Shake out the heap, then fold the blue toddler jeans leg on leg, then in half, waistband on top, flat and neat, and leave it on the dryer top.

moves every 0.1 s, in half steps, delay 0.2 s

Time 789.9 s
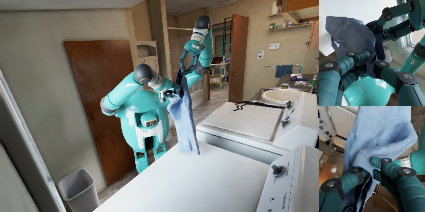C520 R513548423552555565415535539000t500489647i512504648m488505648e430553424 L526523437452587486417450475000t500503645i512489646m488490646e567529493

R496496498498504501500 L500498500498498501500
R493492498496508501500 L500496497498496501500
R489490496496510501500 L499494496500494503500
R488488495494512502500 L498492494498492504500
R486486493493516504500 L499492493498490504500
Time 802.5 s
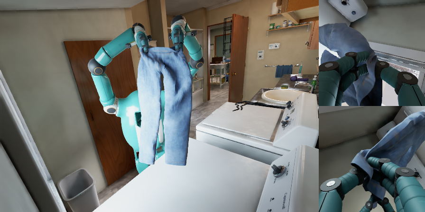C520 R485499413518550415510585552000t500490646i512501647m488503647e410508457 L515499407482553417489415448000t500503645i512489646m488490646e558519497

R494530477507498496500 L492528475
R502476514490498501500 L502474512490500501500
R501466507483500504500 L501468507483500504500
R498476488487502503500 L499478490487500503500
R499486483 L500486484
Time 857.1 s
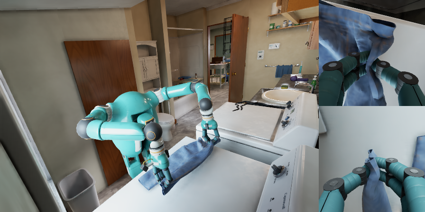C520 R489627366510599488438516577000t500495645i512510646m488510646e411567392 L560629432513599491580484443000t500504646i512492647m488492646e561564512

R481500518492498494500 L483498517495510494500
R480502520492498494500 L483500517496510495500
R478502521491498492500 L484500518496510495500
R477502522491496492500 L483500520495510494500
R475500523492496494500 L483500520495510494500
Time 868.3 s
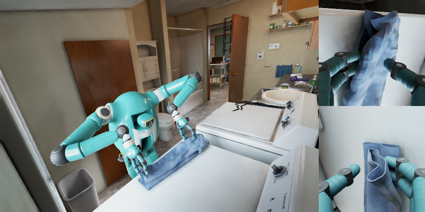C520 R464637393542579455446562557036t500473646i512526647m488526647e369602396 L535637458542579456554439442036t500527645i512474646m488474646e560549523

R487498513509500508500 L489498515509500508500
R489490509509500508500 L492492512508500509500
R491490508509500508500 L493490514511500509500
R492488506509500508500 L495486512511498509500
R491482505509500511500 L493482511509500508500
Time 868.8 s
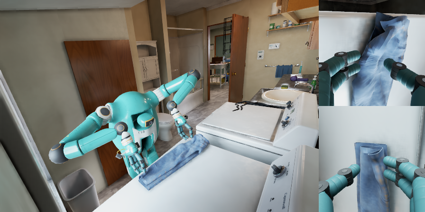C520 R460635396537585461442553562036t500473646i512526647m488526646e369598395 L531635463536585462558448438036t500527645i512474646m488474646e559546526

R491474505509500511500 L493478511509500508500
R494470505511500509500 L495472509509500511500
R494468505509500508500 L495468509509500511500
R494464505509500508500 L495466509511500509500
R495462504511500509500 L495464509511500509500
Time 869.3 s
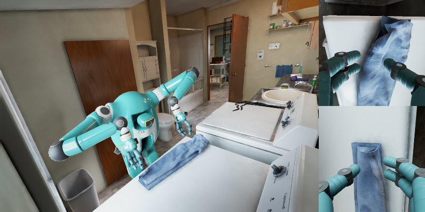C520 R457630398529591469438542566036t500473646i512526647m488526646e371594394 L529630466528591470563459434036t500527645i512474646m488474646e558541532

R495464504511500509500 L496464508509500508500
R497478503 L498478507e492486512
hold
L499500498501500502500
R500500500
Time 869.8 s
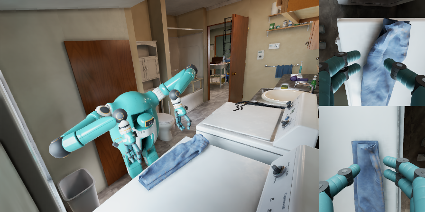C520 R456621399522595476435533569036t500473646i512526647m488526646e375589392 L528621469522595477565469431036t500527645i512474646m488474646e557537538

hold
Rt500496500i500504500m500504500
R500502497501500502500t500488500i500512500m500511500
R502506493504500505500t500489500m500511500
R505512491506498508500
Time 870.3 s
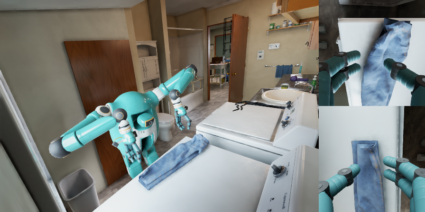C520 R456621399522595476435533569037t500472646i512526647m488527647e375589392 L528621468521595478565469431036t500527645i512474646m488474646e557537538

R507516489509498508500
R504518489509500508500
R504518489509500511500
R505518491509498511500e515496496
R505518491511498509500e510490497
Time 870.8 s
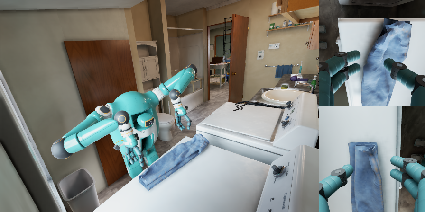C520 R457624397517597483433524570058t500462646i512537647m488537646e377590392 L528621468521595478565469431036t500527645i512474646m488474646e557537538

R504516489509500508500e509492498
R504518492509500508500e513496497
R503518495511500509500e516500497
R502520496511500509500
R502518496506500508500
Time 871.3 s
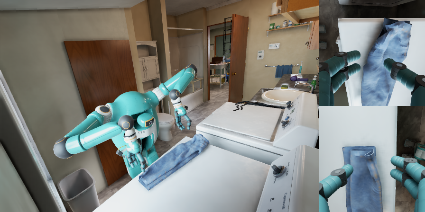C520 R458629395508599492431511571059t500462646i512537647m488537646e381589391 L528621468521595478565469431036t500527645i512474646m488474646e557537538

R502522499505498506500
R500524500
R500526500501500502500
R500524500503500503500
R500522500
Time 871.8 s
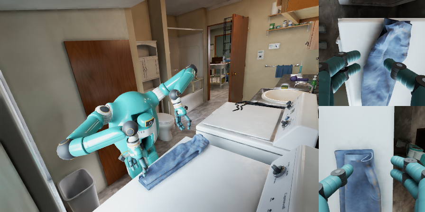C520 R458635394501600498430502571059t500462646i512537647m488537646e384591391 L528621468521595478565469431036t500527645i512474646m488474646e557537538

R500522500501500502500
R500518500503500503500
R500510500
R500504500
R495502504
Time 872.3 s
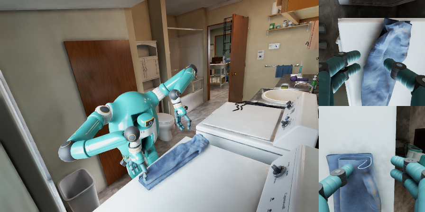C520 R458641394499600501430499571059t500462646i512537647m488537646e385594391 L528621468521595478565469431036t500527645i512474646m488474646e557537538

R492500506
R489500509
R487500513
R486500514
R486498514
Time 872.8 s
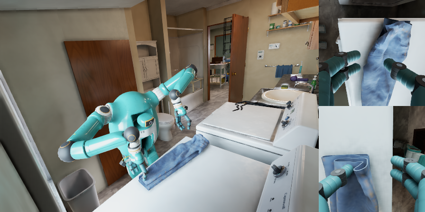C520 R456642396499600501430499571059t500462646i512537647m488537646e383594391 L528621468521595478565469431036t500527645i512474646m488474646e557537538

R486500514503500500500
R486500512
R487500513
R486500514
R484500516
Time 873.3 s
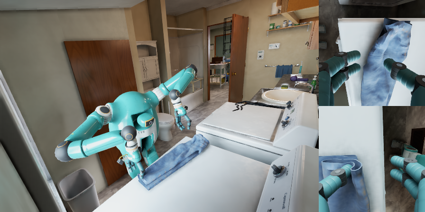C520 R452642399499600502430498571059t500461646i512537647m488537646e380594392 L528621468521595478565469431036t500527645i512474646m488474646e557537538

R483500514
R484500516
R486500514
R487500513
R489500512
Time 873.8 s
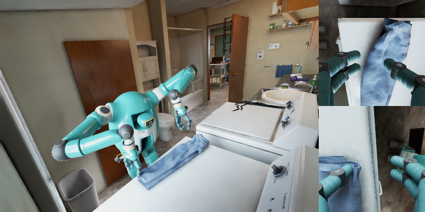C520 R448642403499600502430498571059t500461646i512537647m488537646e376593392 L528621468521595478565469431036t500527645i512474646m488474646e557537538

R491500511
R492500509
R495496509
R498488507
R501478507
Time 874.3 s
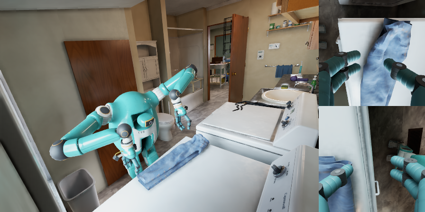C520 R445642407499600502430498571059t500461646i512537647m488537646e373593393 L528621468521595478565469431036t500527645i512474646m488474646e557537538

R502472509
R504466507
R505464506
R504472505
R503480503e503478497
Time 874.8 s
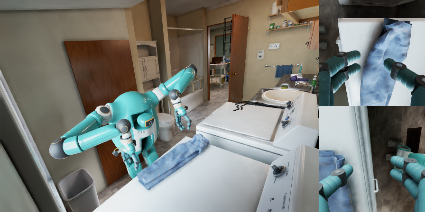C520 R446635409499600502430498571059t500461646i512537647m488537646e375590393 L528621468521595478565469431036t500527645i512474646m488474646e557537538

R501490502
hold
hold
R506500498t500496500i500504500m500504500 L497500497t500505500i500495500m500495500
R510498494499500498500t500488500i500513500m500513500 L494500490t500513500i500486500m500486500
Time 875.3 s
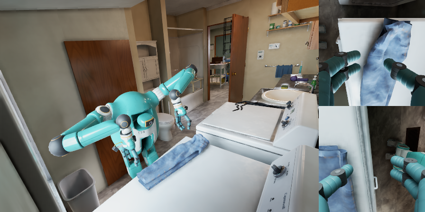C520 R446631409499600502430498571059t500461646i512537647m488537646e376586392 L528621468521595478565469431036t500527645i512474646m488474646e557537538

R515498493t500480500i500520500m500520500 L490502482501500502500t500521500i500479500m500479500
R519498492499502498500t500474500i500523500m500526500 L486502477503500503500t500526500i500474500m500474500
R524498488496502498500t500476500i500525499m500525500 L484502474t500525500i500472500m500472500
R527498488 L483504470504500502500t500528500i500471500m500471500
R527498488497500497500t500493500i500511499m500510499 L481504469504500502500t500521500i500483501m500483501
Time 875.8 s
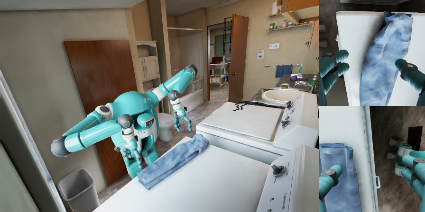C520 R450630408500600501431499572103t500439646i512559647m488560647e378587391 L525622464520596479566471430082t500550646i512452647m488452647e556537533

R527498488497500497500t500495500i500505500 L481504469503500503500t500512500i500489500m500489500
R527498488497502497500i500502500 L481506469503500503500t500504499i500496499m500496499e488498463
R525500489497502497500e516490497 L483508470503500503500t500501500i500497499e486498462
R522500489497500497500e512482498 L483506470503500503500e486500465
R521502490497500497500e513488497 L483508470503500503500
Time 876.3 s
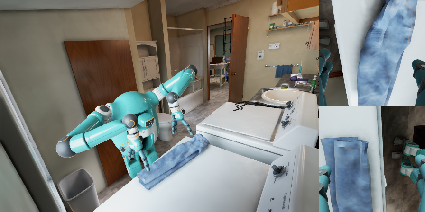C520 R457630404502600498431503572126t500425646i512574647m488574646e385588390 L520623456518597482566475429126t500574646i512427647m488427647e553537522

R521496490496500495500e514492498 L483506470503500503500
R520502493 L484510472504500505500
R519500492497500497500 L484506469
R518502493 L484508469501500502500
R518504493496500498500 L483510467503500503500
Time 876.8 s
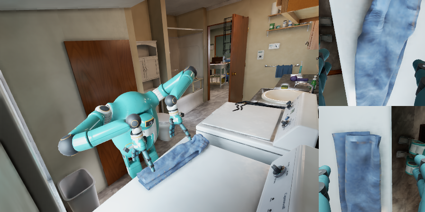C520 R463630402504600496431506572126t500424646i512574647m488574646e388585390 L515625448514598485567479429126t500575646i512426647m488426646e550538512

R519508492 L483512464503500503500
R518510493499502498500 L485514466503500503500
R516510494497500497500 L485514466
R515510496497500497500 L484514469501500502500
R513512497 L485516473503500503500
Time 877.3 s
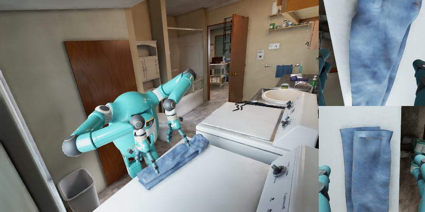C520 R468632400506600493432509573126t500424646i512574647m488574646e392587389 L511628439512599488568483428126t500575646i512426647m488426646e546541502

R510514497499500498500 L490518479503500503500
R507514496497500497500 L493518485501500502500
R504512499 L495516491501500502500
R501514502 L496518495
R501516502 L497520497
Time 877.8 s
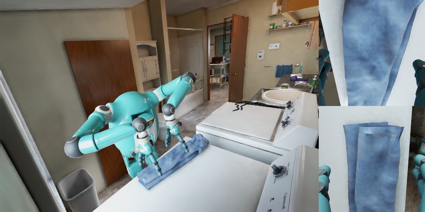C520 R471635399508599491432512572126t500424646i512574647m488574646e394589389 L507633433510599490568486428126t500575646i512426647m488426646e543546495

R501516502 L497522497e492504491
R501518502 L497522497e494504492
R500518500 L499520498
R500520500 L500522500
R501516502 L499518498
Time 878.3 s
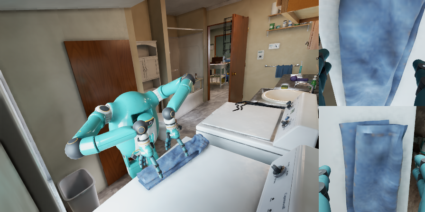C520 R471639399508599491432512572126t500424646i512574647m488574646e394590390 L507638432510599490568486428126t500575646i512426647m488426646e542548493

R501512502 L500514500
R500508500 L500510500
hold
L500502500
hold
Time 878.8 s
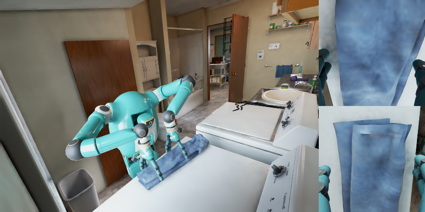C520 R471643399508599491432512572126t500424646i512574647m488574646e394593390 L507642432510599490568486428126t500575646i512426647m488426646e542550491

hold
R502500499 L502500499
R503500497 L503500497
R505500496 L505500496
R505500493 L506498495
R506500492 L506498492
R506500492 L506500492
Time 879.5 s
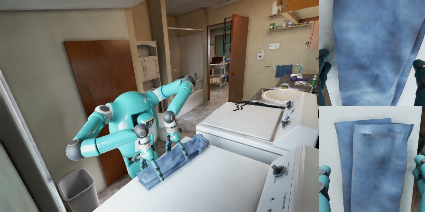C520 R472643399508599491432512572126t500424646i512574647m488574646e394593390 L507643431510599490568486428126t500575646i512426647m488426646e542551491

R508500491 L506500495
R509500492 L508500494
R509500492 L506500492
R506500492 L506500492
R506500492 L506500492
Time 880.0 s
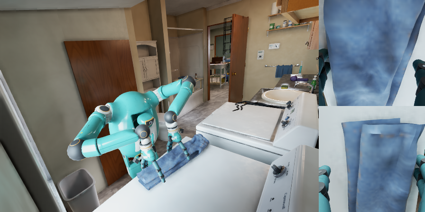C520 R474643397508599491432512572126t500424646i512574647m488574646e396593390 L509642430510599490568486428126t500575646i512426647m488426646e542551491

R508500491 L506500492
R509500492 L508498494
R508500494 L508498494
R506500492 L506500492
R506500492 L505500493
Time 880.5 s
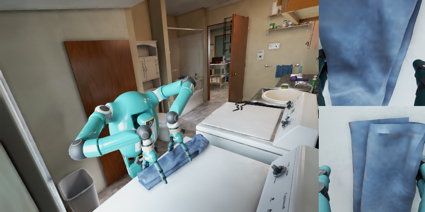C520 R476643394508599491432512572126t500424646i512574647m488574646e398593390 L511642428510599490568486428126t500575646i512426647m488426646e543552491

L505500496
R503500497 L505500496
hold
hold
hold
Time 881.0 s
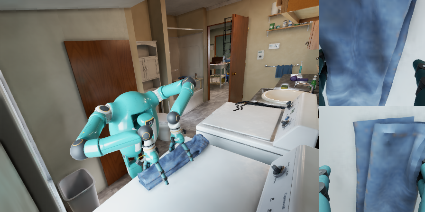C520 R477643393508599491432512572126t500424646i512574646m488574646e399593390 L512642426509599490568486428126t500575646i512426646m488426646e543553490

R500496500499500498500t500506499i500495500m500494500 L498498501t500495500i500505500m500506500
R498494501497498497500 L498496501499500498500
R498492504495498497500t500504499i500495500 L497492503497500497500i500505500m500506500
R495494507495500497500t500503500i500495500m500495500 L495492504496500495500t500497499i500505500m500505500
R494492505495500494500t500504500i500495500m500495500 L494490505492500494500t500497500i500505500m500506500
R494492505495500494500i500495500m500495500 L495490507491500492500t500496500i500505500m500505500
